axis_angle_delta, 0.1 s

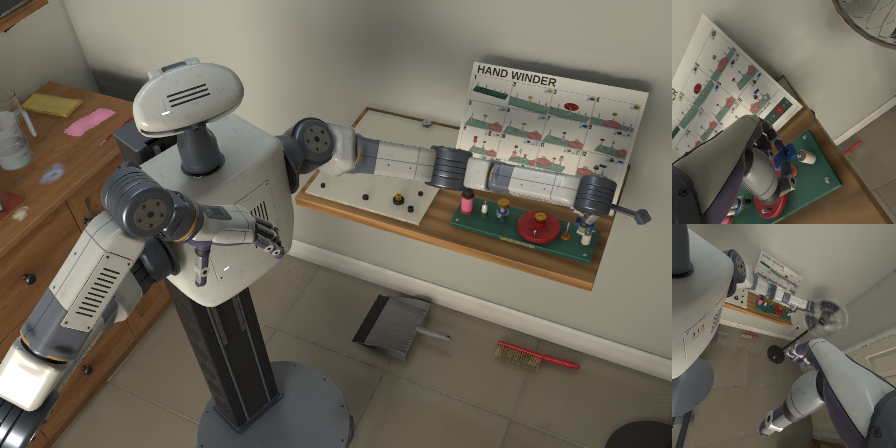R 299 -118 458, -1 0 -100, 18 98 0, 96, tips 15 -12 123, 21 106 124, 4 106 125, -13 107 122, -28 104 102. L 492 662 66, -18 -1 -98, 30 -95 -4, 7, tips 18 -31 107, 18 -62 108, 7 -44 68, -10 -41 60, -21 -40 54. Base. Camera 935 -439 1186, -55 46 -70, 70 71 -9

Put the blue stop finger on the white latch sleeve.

right position: 0.0 0.0 0.0
left position: 0.2 0.2 -0.2; gripper: 0.5; thumb: 0.0 -0.1 -0.1; index: 0.0 0.3 -0.1; middle: 0.0 0.0 0.0; ring: 0.0 0.0 0.0; little: 0.0 0.0 0.0
base: 0.0 0.0 0.0
